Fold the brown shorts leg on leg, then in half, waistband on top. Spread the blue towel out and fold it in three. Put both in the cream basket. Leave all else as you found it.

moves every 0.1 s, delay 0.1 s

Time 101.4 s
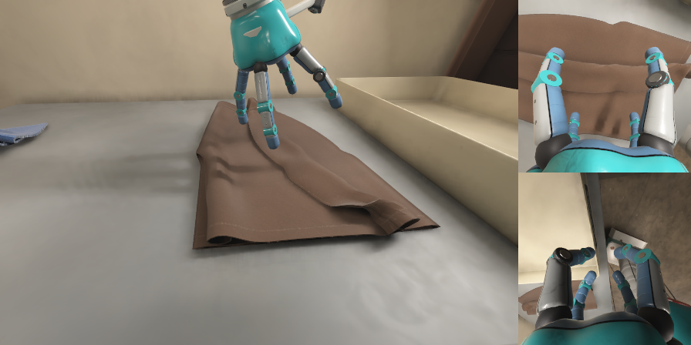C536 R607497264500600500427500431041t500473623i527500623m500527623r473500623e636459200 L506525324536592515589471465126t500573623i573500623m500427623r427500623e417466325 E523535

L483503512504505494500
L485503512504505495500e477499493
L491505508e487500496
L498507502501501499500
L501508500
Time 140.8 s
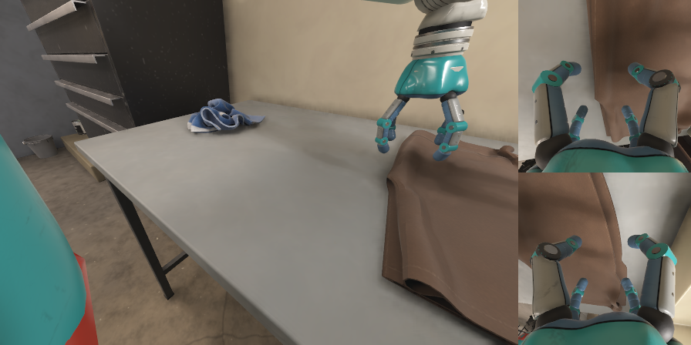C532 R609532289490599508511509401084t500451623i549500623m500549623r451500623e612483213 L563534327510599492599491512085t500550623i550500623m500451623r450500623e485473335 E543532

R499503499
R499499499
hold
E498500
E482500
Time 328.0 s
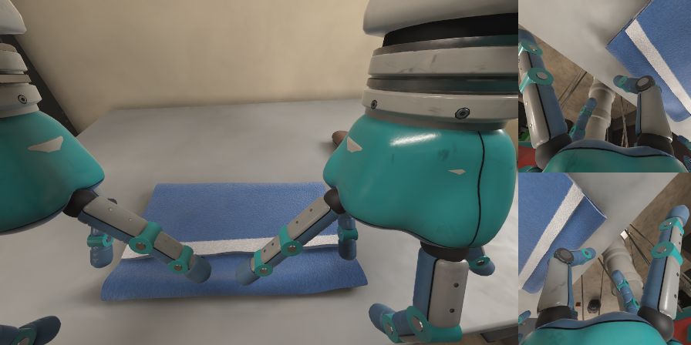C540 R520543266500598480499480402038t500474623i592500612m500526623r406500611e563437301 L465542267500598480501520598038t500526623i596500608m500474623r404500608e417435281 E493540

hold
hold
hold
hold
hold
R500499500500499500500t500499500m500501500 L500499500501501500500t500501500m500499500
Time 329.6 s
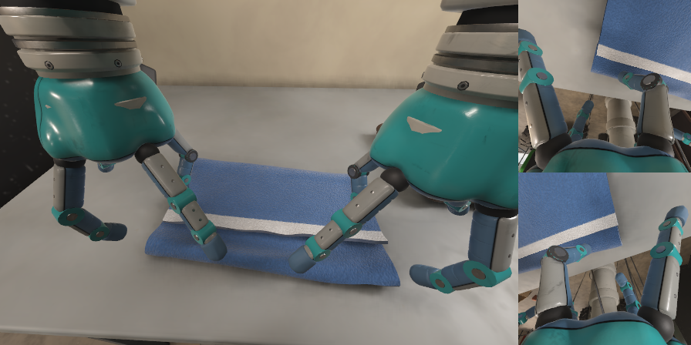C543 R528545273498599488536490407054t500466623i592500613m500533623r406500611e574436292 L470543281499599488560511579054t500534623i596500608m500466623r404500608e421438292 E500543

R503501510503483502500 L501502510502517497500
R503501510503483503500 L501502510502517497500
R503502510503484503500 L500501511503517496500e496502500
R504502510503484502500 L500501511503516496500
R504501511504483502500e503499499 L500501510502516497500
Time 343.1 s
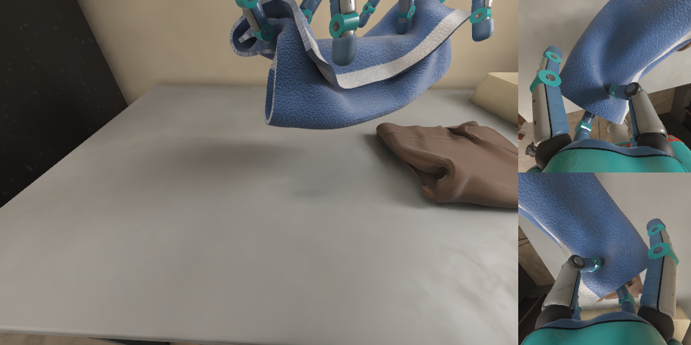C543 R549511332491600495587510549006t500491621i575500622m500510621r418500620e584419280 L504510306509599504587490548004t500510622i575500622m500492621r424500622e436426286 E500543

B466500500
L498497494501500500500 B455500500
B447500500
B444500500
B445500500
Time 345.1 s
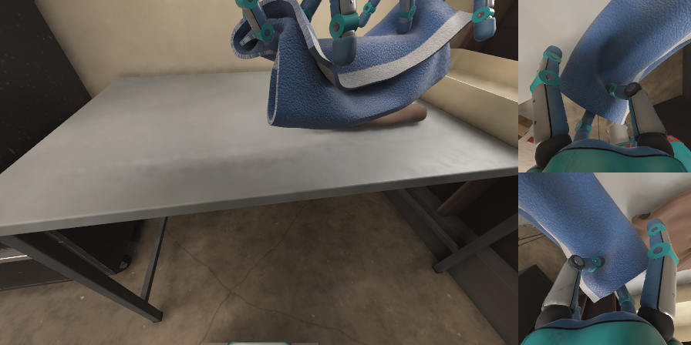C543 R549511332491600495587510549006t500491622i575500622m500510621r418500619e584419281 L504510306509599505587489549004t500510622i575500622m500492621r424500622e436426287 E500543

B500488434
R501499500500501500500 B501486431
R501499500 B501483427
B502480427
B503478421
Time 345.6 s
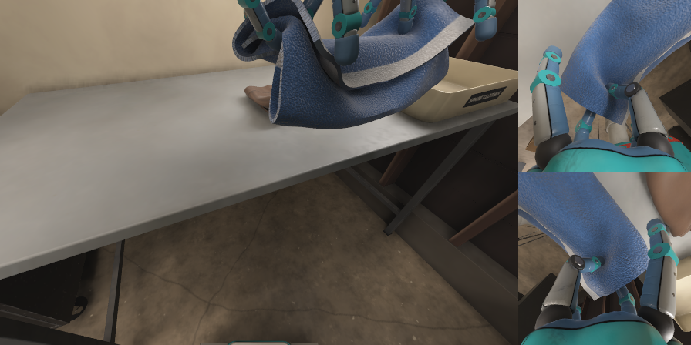C543 R549511332491599495587510549005t500491621i575500622m500510621r417500619e584419281 L504510306509599505587489549004t500510622i575500622m500493621r424500622e436426287 E500543

B504475422
L500500500 B505472429
B505470430
B504467434
B503464437
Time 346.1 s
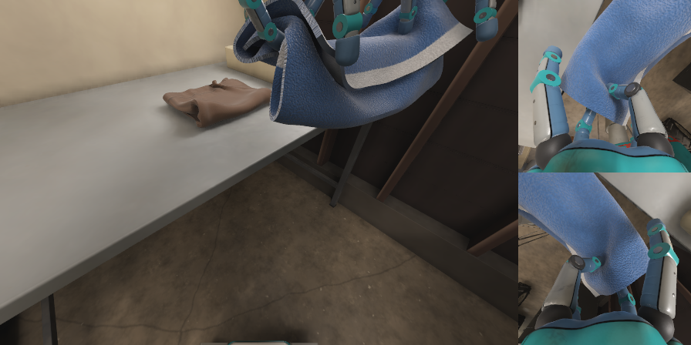C543 R550511332491599495587510549005t500491621i575500622m500510621r417500619e584419281 L504510306509599505587489549003t500510622i575500622m500493621r424500622e436426287 E500543

B503461436
B503458440
B503456445
B503453449
B502450453
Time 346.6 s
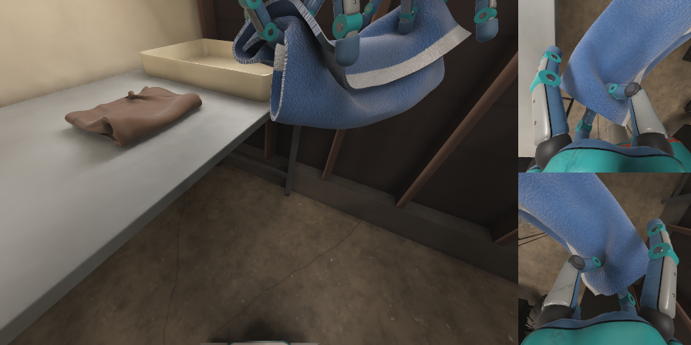C543 R550511332491599495587510549005t500491621i575500622m500509621r417500619e584419281 L504510306509599505587490549003t500510622i575500622m500493621r424500622e436426287 E500543

B501448457
B501445461
B501443466
R501499501500500500500 B500441471
B499439476
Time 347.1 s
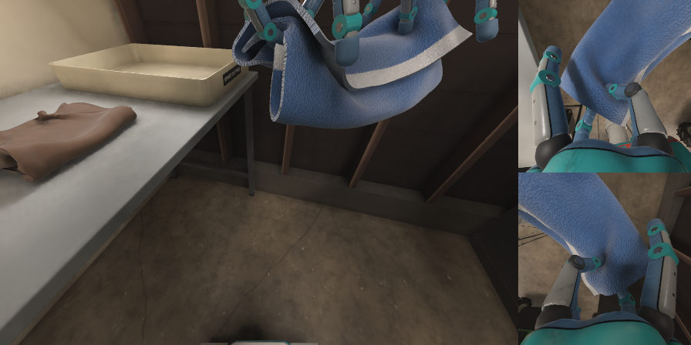C543 R550511332491599495587510549005t500491621i575500622m500509620r417500619e584419281 L504510306509599505587490549003t500510622i575500622m500493621r424500622e436426287 E500543

B499437483
B499435490
B498434496
R500498499 B497432502
B496432503
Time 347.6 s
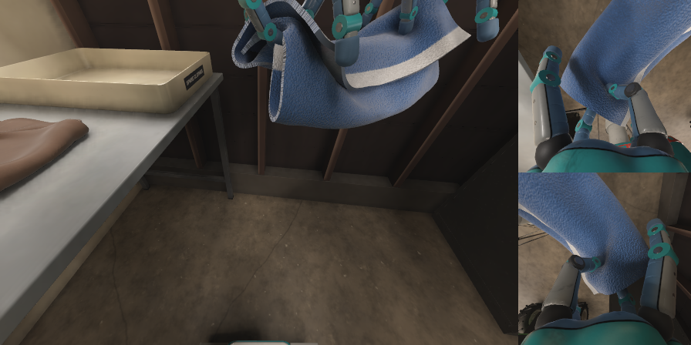C543 R550512332491599495587510549005t500491621i575500622m500509620r417500619e584419280 L504510306509599505587490549003t500510622i575500622m500493621r424500622e436426286 E500543

R499498498 L498498498 B496432502
B499432502
Rm500473478 B508432504
R501499501 B519431516
B529432520
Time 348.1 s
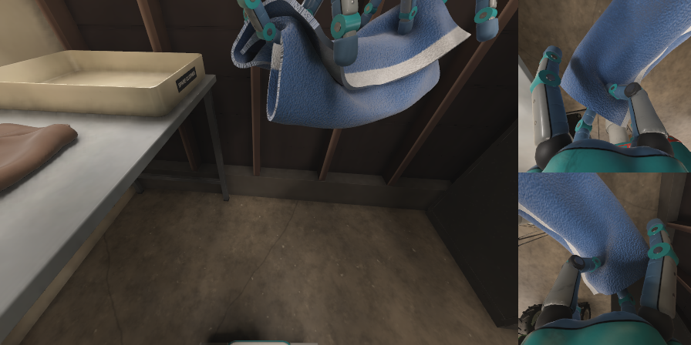C543 R550511332491599496587510549005t500491621i575500622m500509620r417500619e584419282 L504510306509599505587489549003t500510622i575500622m500493621r424500622e436426287 E500543

B538433522
B545434523
L499499499 B552435523
B557436523
B560437524
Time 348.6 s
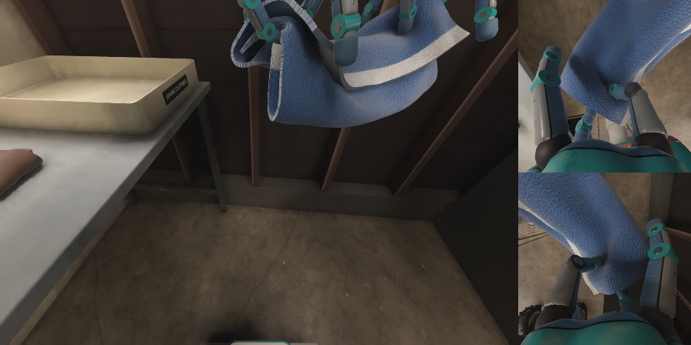C543 R550511332491599495587510549005t500491621i575500622m500509620r417500619e584419281 L504510306509599505587489549003t500510622i575500622m500493621r424500622e436426287 E500543

R500499500 B562438524
B561440524
B558441525
B555442525
B549443525
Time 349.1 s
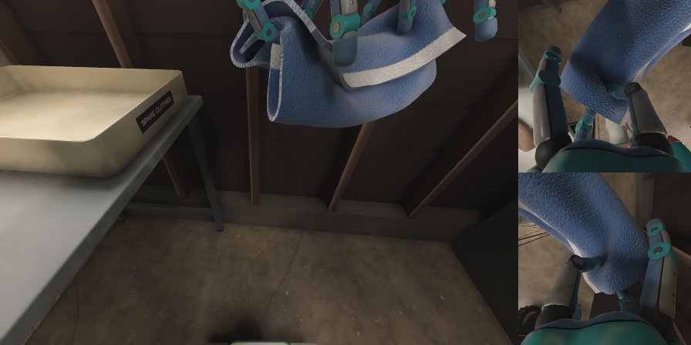C543 R549512332491599495587510549005t500491621i575500622m500509620r417500619e584419280 L504510306509599505587490549003t500510622i575500622m500493621r424500622e436426286 E500543

B541443525
B532444526
B522444526
B511445526
B502445527
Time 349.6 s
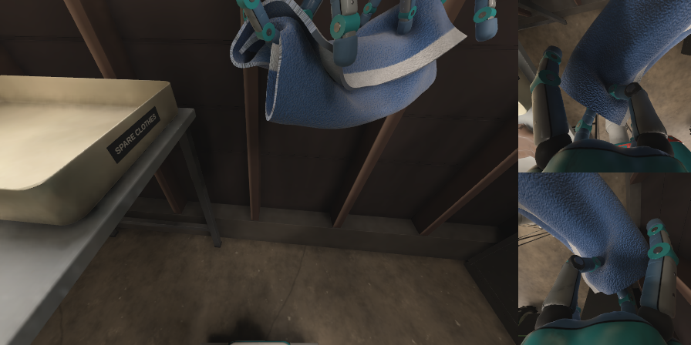C543 R549512332491599495587510549005t500491621i575500622m500509620r417500619e584419280 L504510306509599505587490549003t500510622i575500622m500493621r424500622e436425286 E500543

B498445533
B498446530
B499448525
L501499500500500501500 B501448544
R500498499 B503449565
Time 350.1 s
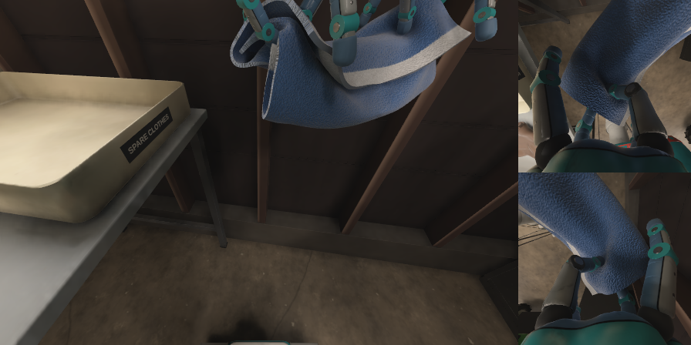C543 R549511332491599495587510549005t500491622i575500622m500509620r417500619e584419281 L504510306509599505587490548003t500510622i575500622m500493621r424500622e436426286 E500543

B504450577
R499499500 B504453585
R500500501 L499500501 B505455594
R499499501500499500500 B507458598
B508461600
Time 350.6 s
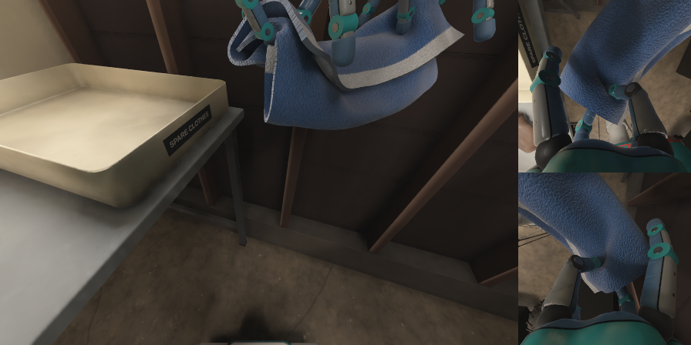C543 R549512332491599495587510549005t500491622i575500622m500509620r417500619e584420281 L503510306509599505587490549003t500510622i575500622m500493621r424500622e435426286 E500543

B508464604
R500499500 B509468606
B510471605
B510475604
L499499500 B510478602
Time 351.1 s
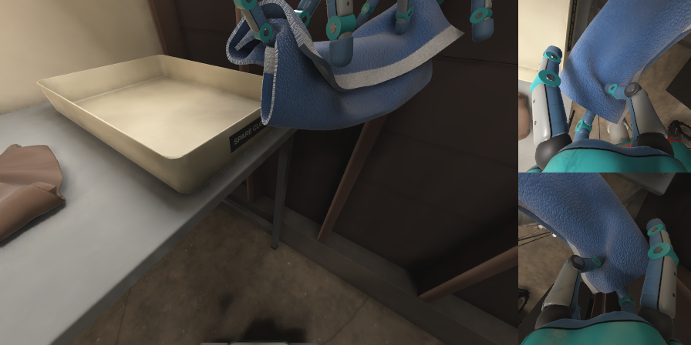C543 R549511332491599495586510549005t500491621i575500622m500509620r417500619e584420281 L503510306509599505587490548003t500510622i575500622m500493621r424500622e436426287 E500543

B511481594
B510485585
B510487579
B509490567
B509493556
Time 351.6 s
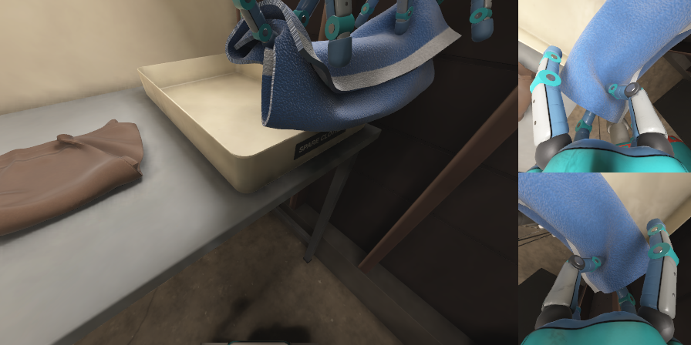C543 R549512332491599495586510549005t500491621i575500622m500509620r417500619e584420281 L503510306509599505587490548003t500510622i575500622m500493621r424500622e435426287 E500543

B508495544
B506496533
R501498498 L500498499 B504498521
L501498497 B503499509
R502498497501501500500
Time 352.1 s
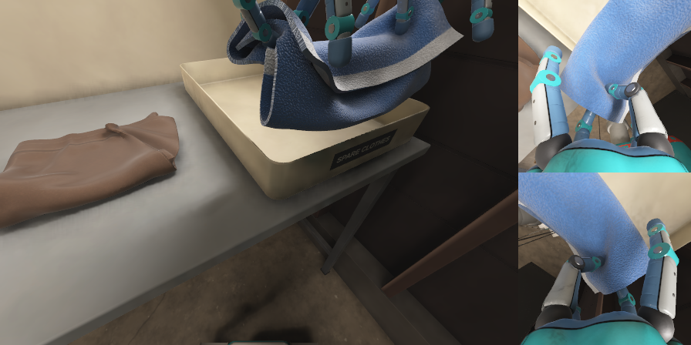C543 R549512332491599495586510549005t500491621i575500622m500509620r417500619e584420280 L503510306509599505587490548003t500510622i575500622m500493621r424500622e435425286 E500543

hold
R501498500
Re496499500
hold
hold
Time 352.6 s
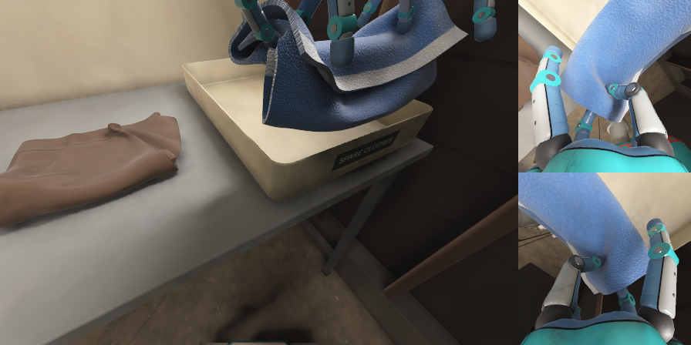C543 R549511332491599496587510548005t500491621i575500622m500509620r417500619e584419280 L503510306509599505587490548003t500510622i575500622m500493621r424500622e436425286 E500543

R500498499
hold
hold
hold
hold
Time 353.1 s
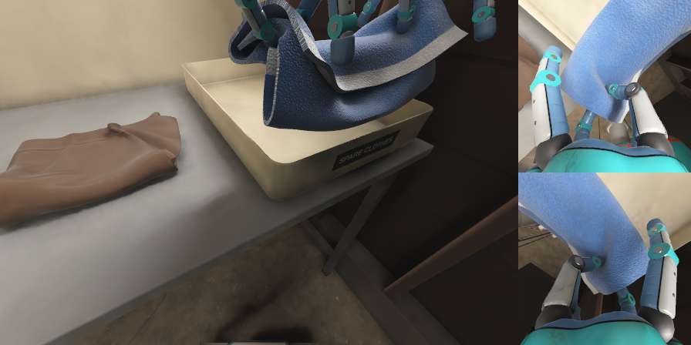C543 R549511332491599496587510548005t500491621i575500622m500509620r417500619e583419280 L503510306509599505587490548003t500510622i575500622m500493621r424500622e436425286 E500543

hold
hold
hold
hold
hold
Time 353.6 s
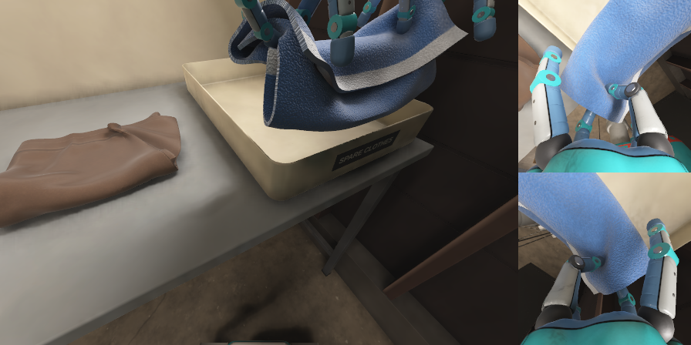C543 R549511332491599496587510548005t500491621i575500622m500509620r417500619e583419280 L503510306509599505587490548003t500510622i575500622m500493621r424500622e436425286 E500543

hold
hold
hold
hold
hold
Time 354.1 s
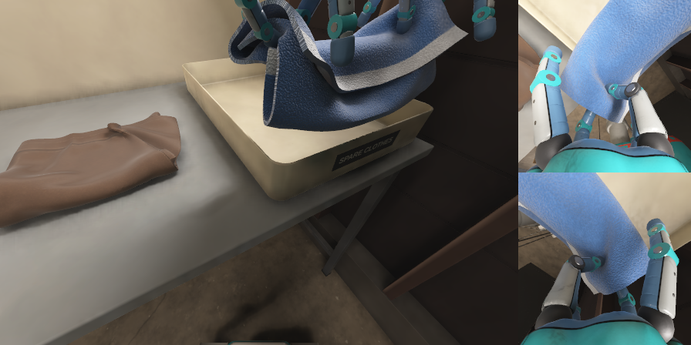C543 R549511332491599496587510548005t500491621i575500622m500509620r417500619e583419280 L503510306509599505587490548003t500510622i575500622m500493621r424500622e436425286 E500543

hold
hold
hold
R501499500 L501499500
R505502506e505508504 L505502506
R510505512e510515508 L509506512500500500500
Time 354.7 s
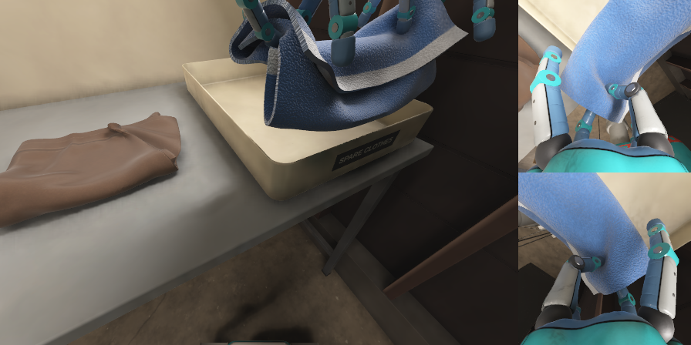C543 R549511332491599496587510548005t500491621i575500622m500509620r417500619e583419280 L504510307509599505587490548003t500510622i575500622m500493621r424500622e436426286 E500543

R512507516e512519510 L511507516
R512507516e511520510 L511507516
R512506515e510520509 L511507515
R512506515e509520508 L511507515
R512506516e509521508 L512507516500501500500
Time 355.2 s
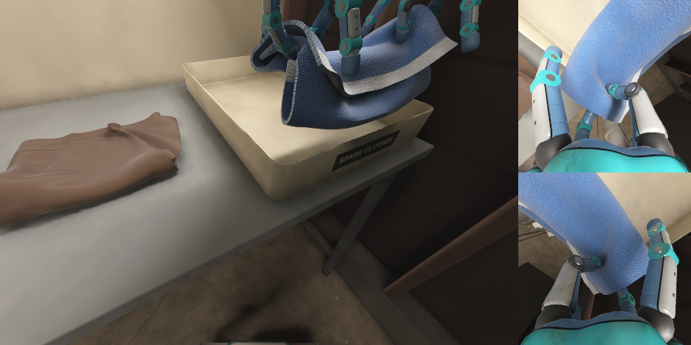C543 R556516341491599495587510548005t500491621i575500622m500509620r417500619e589428285 L510514316509599505587490548003t500510622i575500622m500493621r424500622e442433289 E500543

R511508515e506521509 L511509515
R507515509e502518508 L506516509
R502523502 L501523502
R499526500 L499526499
R499526500 L499527499
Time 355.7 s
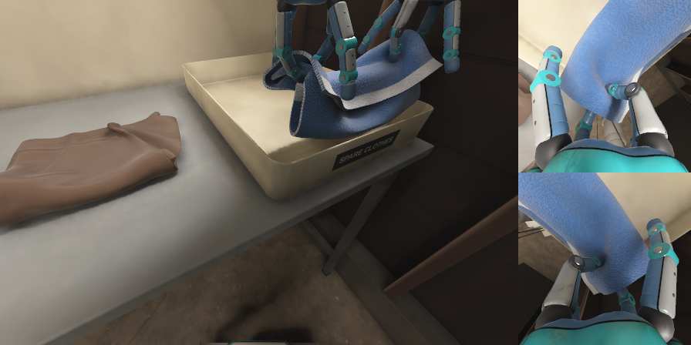C543 R559525346491599495587510548005t500491621i575500622m500509620r417500619e592439289 L514524321509600504588490547003t500510622i575500622m500493621r424500622e447441292 E500543

R500526500 L499528499
R499525501500501500500 L499526500
R497518505 L496519504
R494511510 L493512510
R493508511 L492509512
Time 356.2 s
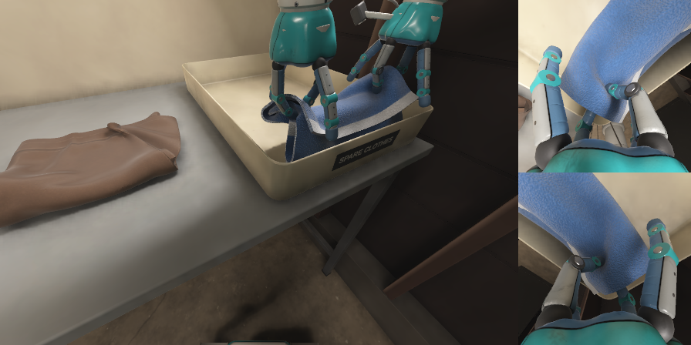C543 R558538348491599495588510547005t500491621i575500622m500509620r417500619e589448293 L513537323509599505587490547003t500510622i575500622m500493621r424500622e449450294 E500543

R493508511 L492508512
R493507512 L493508512
R493507512 L493508512
R493509513 L492509512
R493510514 L492510513
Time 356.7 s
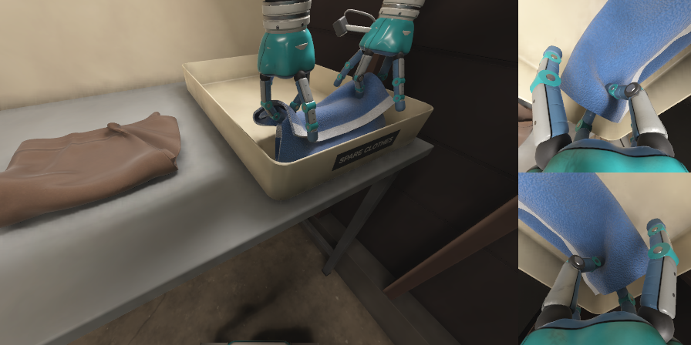C543 R554544355491599495588510547005t500491621i575500622m500509620r417500619e583457297 L509542330509599504587490547003t500510622i575500622m500493621r424500622e448456295 E500543

R492510514 L492511513
R492510514 L492510513
R493510514 L492510513
R493510513 L493510512
R496505508 L495505507
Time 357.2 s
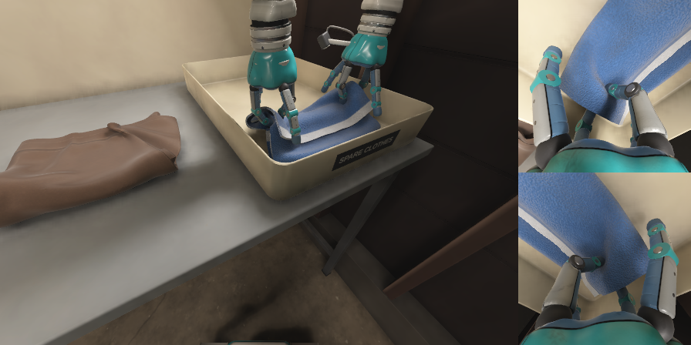C543 R550550363491599495588510547005t500491621i575500622m500509620r417500619e571471299 L504549338509599504587490547003t500510622i575500622m500493621r424500622e447464296 E500543

R499500502 L498500502
hold
hold
hold
hold
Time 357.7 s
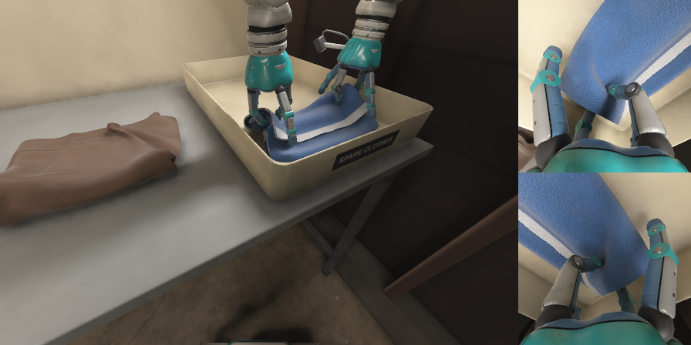C543 R549551365491599495588510547005t500491621i575500622m500509620r417500619e566477299 L503550340509599505587490548003t500510622i575500622m500493621r424500622e447466296 E500543

hold
R501502498501499499500 L501502497500500501500
R502507496501499498500 L501507496500500502500
R503508496501500498500 L501509495499500502500
R503508496501500498500 L502508496499500502500
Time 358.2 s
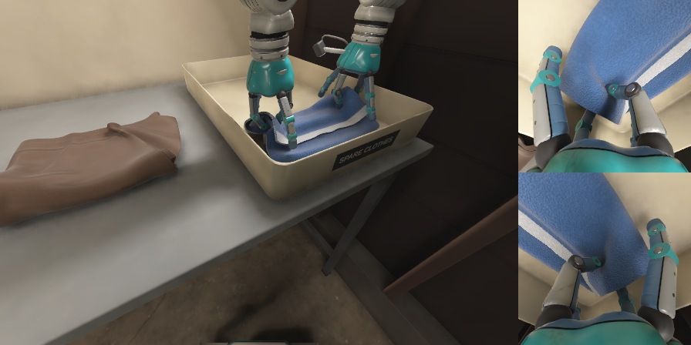C543 R550554364493600496587508548005t500491621i575500622m500509620r417500619e567476299 L504552339507600504588492547003t500510622i575500622m500493621r424500622e448468296 E500543

R502508496501500498500 L501508496499499502500
R502508496502500498500 L501508495499499502500
R502504497
L500500498
hold
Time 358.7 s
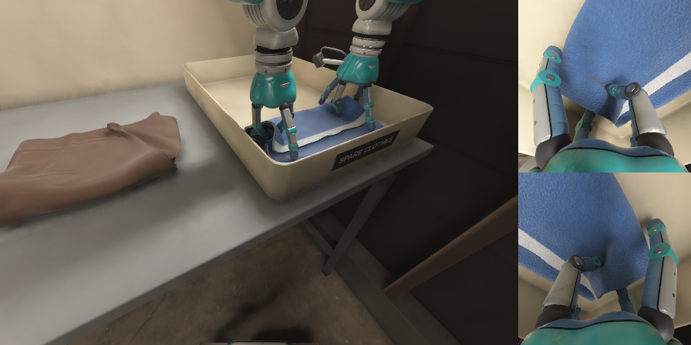C543 R551558362495600498588505548005t500491621i575500622m500509620r417500619e569476299 L504556337505600503588494548003t500510622i575500622m500493621r424500622e451471295 E500543

hold
R502498500t500517488i502500499m500477482r497500498 L499499498499500501500t500482487i502500499m500524480r498500499
R502498500500500499500t500498497i510500495m500497495r496500497 L498499498t500501497i510500495m500503495r491500495
R502498500t500476502i515500491m500523503r491500494 L498499498499500501500t500523501i515500492m500475502r482500489
R502498500501500499500t500471502i515500490m500532503 L498498498t500529502m500466503r485500491
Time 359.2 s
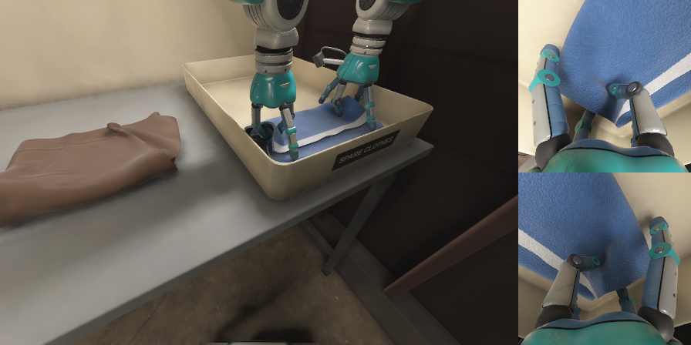C543 R551558363496600498588504548009t500488621i580500620m500510620r416500618e569476299 L504556337504600502588496548007t500513621i581500620m500492620r420500619e451472295 E500543

R501498500501500499500t500470501i513500491m500534503 L499497498500500501500t500531501i510500493m500464502r489500493
R501498500t500485500m500519501 L499497499500500502500t500523499i507500495m500480500r493500495
R501498500500500499500i505500496m500507500 L498498499t500516498i505500495m500492500
R501498500500500498500r497500497
R501498499t500501500r497500497 L499498499499500501500t500504500i503500497
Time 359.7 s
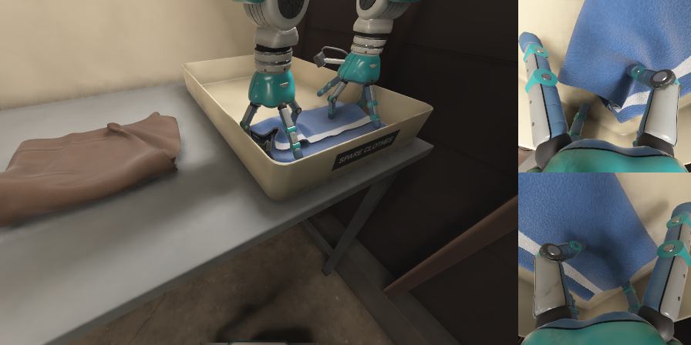C543 R552558363498600499588502548071t500457623i596500609m500542623r410500614e569476299 L503556337502600501588498548078t500549622i593500612m500458623r405500609e451471295 E500543

R501498499501500499500r496500497 L499498498t500500501i502500498
R502498500 L499498498t500497501i502500498
R502497500501500499500r497500498 L498497498500500501500t500495501
R501495500r497500497 L498495499t500494501i502500498
R500492500r496500497 L499492499t500494501
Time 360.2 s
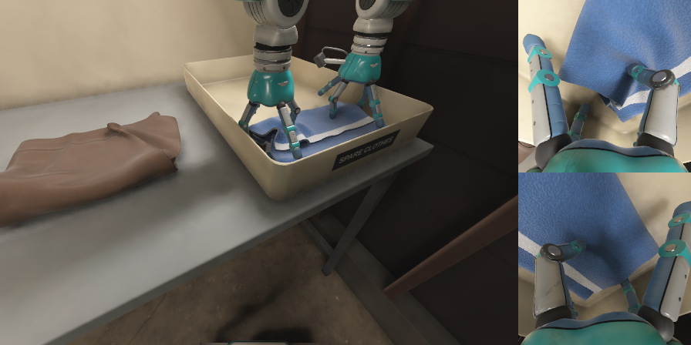C543 R553557364500600500588500548071t500458623i596500609m500542623r407500612e569475299 L502556336500600500588500548077t500548623i591500613m500458623r404500608e451471295 E500543

R500490499 L500491499t500495500
R500490499 L500491499t500497500i504500497
R500491499 L500491499
R500490499 L500490499
R501485498 L500485499i503500497
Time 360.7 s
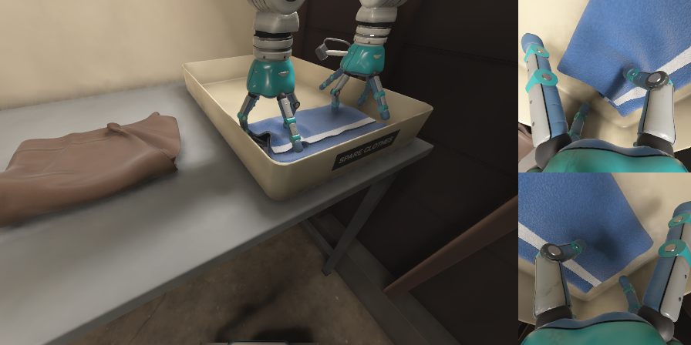C543 R553553364500600500588500548071t500458623i596500609m500542623r404500609e570472299 L502551336500600500588500548071t500542623i592500612m500458623r404500608e451468295 E500543

R501480497 L500480498i503500497
R501478497e504480499 L501478497i503500497
R501477497 L501478497
R501478497 L501478498
R501480498 L501480497
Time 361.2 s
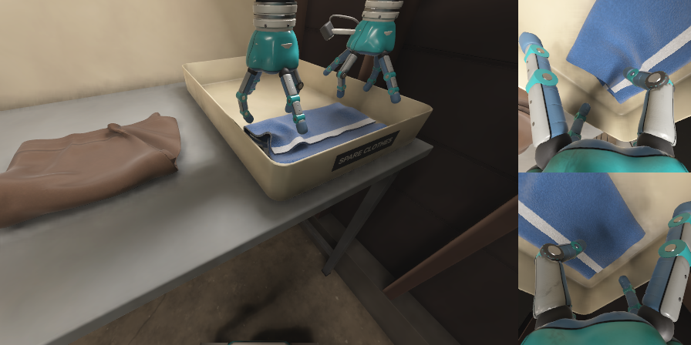C543 R553543363500600500588500548071t500458623i596500609m500542623r404500609e573462299 L503542335500600500588500548071t500542623i593500611m500458623r404500608e449461295 E500543

R500487499 L500486498
R500494498
hold
hold
hold
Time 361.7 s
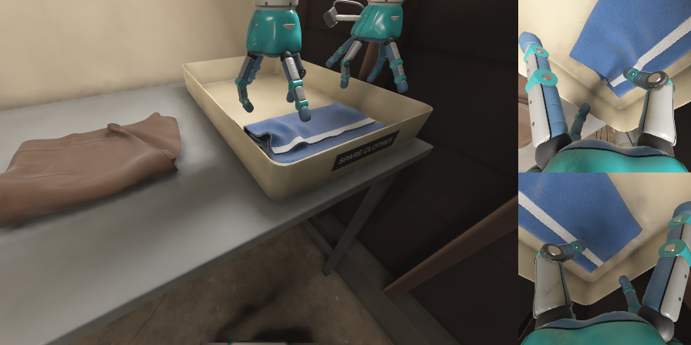C543 R554539363500600500588500548071t500458623i596500609m500542623r404500609e574458298 L503537335500600500588500548071t500542623i593500611m500458623r404500608e448457295 E500543

hold
R499499499 L500499499
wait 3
Lt500515500i498500501m500509500r508500506
Lt500513501i492500506r513500510
Lt500521497i492500506r513500509
Lt500517497i486500509r514500508
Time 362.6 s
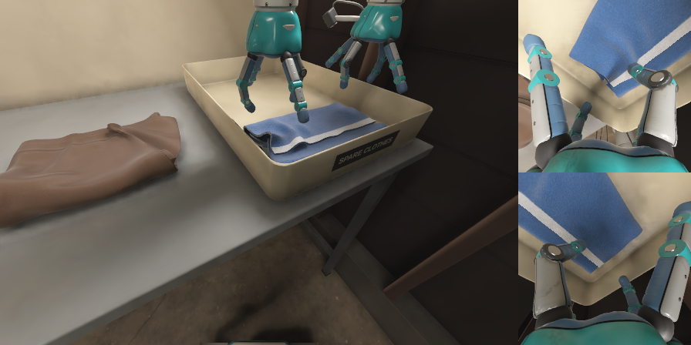C543 R553539363500600500588500548071t500458623i596500609m500542623r404500609e574458298 L503537335500600500588500548076t500552624i589500615m500463624r409500613e448457295 E500543

Lt500515497i486500508r514500508
Lt500510498i485500507r515500507
Lt500508499i488500505r515500506
Lt500507498i491500503r515500505
Lt500507498i491500503r516500504
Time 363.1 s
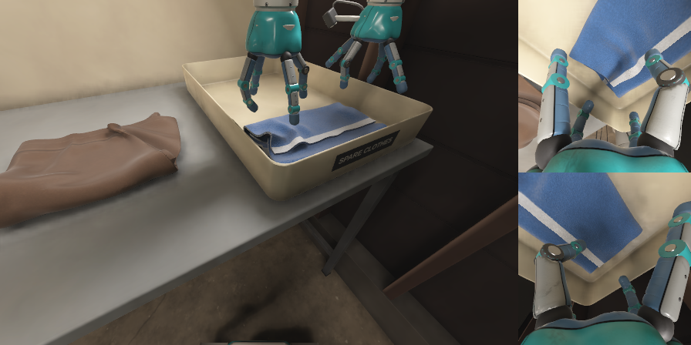C543 R553539363500600500588500548071t500458623i596500609m500542623r404500609e574458298 L503537335500600500588500548093t500573620i569500626m500466623r430500625e448457295 E500543

Lt500507497i491500502r515500503
Lt500506498i492500502r511500502
Lt500505498r508500500
L500500499t500505498i495500500r506500500
L501509498t500505497i496500500r505500499
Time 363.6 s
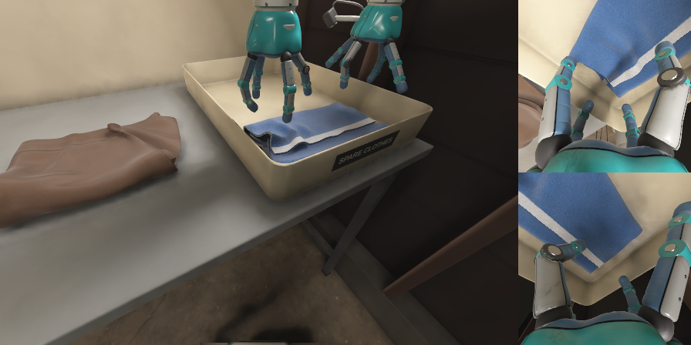C543 R553539363500600500588500548071t500458623i596500609m500542623r404500609e574458298 L503537335500600500588500548103t500583617i558500629m500466623r449500629e448457295 E500543

L502518497t500505497i496500500r505500499
L502521497t500505497i495500500r505500499
L502521498i495500500r505500499
L503522497t500503498i495500500r505500499
L502521497t500503499i495500499r505500499
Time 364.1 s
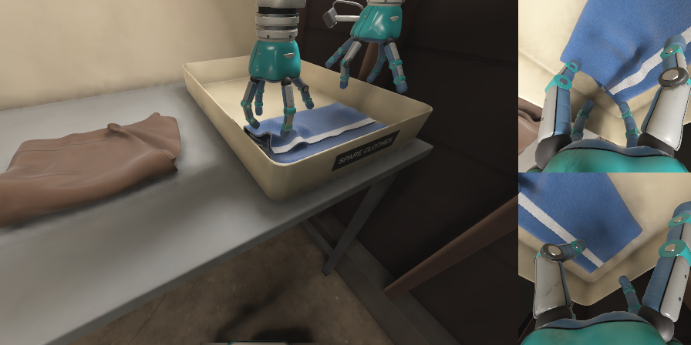C543 R553539363500600500588500548071t500458623i596500609m500542623r404500609e574458298 L504547334500600500588500548111t500591613i551500629m500466623r457500628e450464295 E500543

L501516498i495500499r505500498
L501512499i495500499r504500498
L500510499t500499501i495500499r504500498
L500509499t500499500i495500499r504500498
L500505499t500500499i494500499r504500498
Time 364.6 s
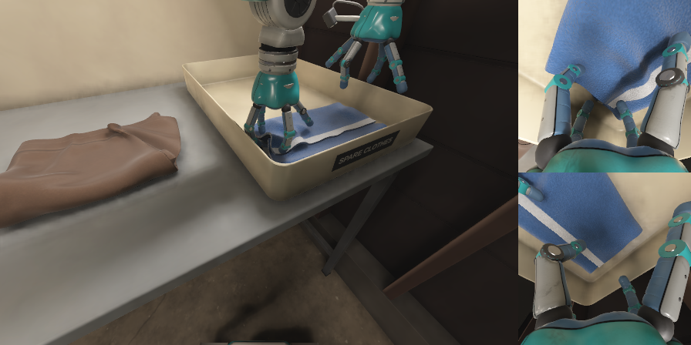C543 R553539363500600500588500548071t500458623i596500609m500542623r404500609e574458298 L504556334500600500588500548113t500593611i544500628m500466623r464500625e452471295 E500543

Lt500501499i494500499
Li493500499
Li493500498
Li492500498
Li492500498
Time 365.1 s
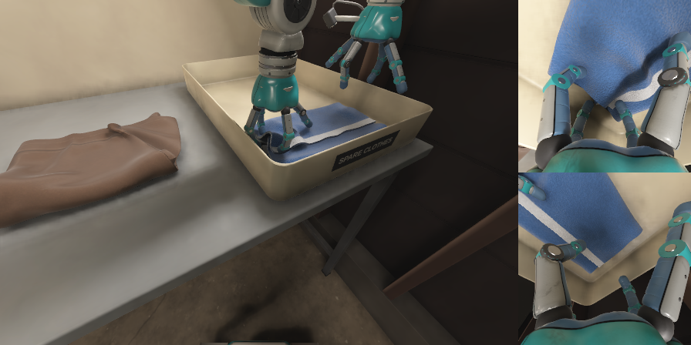C543 R553539363500600500588500548071t500458623i596500609m500542623r404500609e574458298 L504557334500600501588500548114t500593611i541500626m500466623r467500623e452471295 E500543

Lt500501500i492500498r501500500
hold
hold
hold
L500501498i504500500r496500500
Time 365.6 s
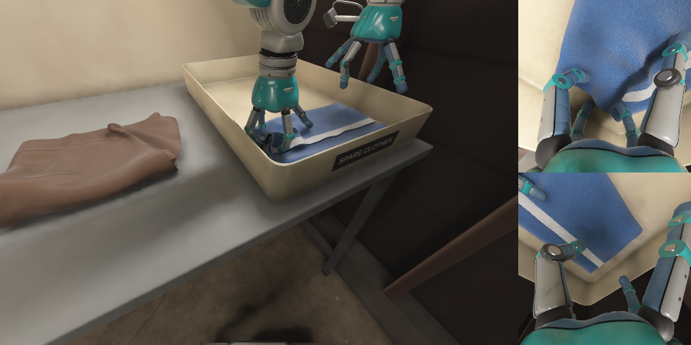C543 R553539363500600500588500548071t500458623i596500609m500542623r404500609e574458298 L504557334500600501588500548114t500594611i534500623m500466623r468500623e452472295 E500543

Li515500501r488500500
hold
Li515500501
Li515500500
Li512500499
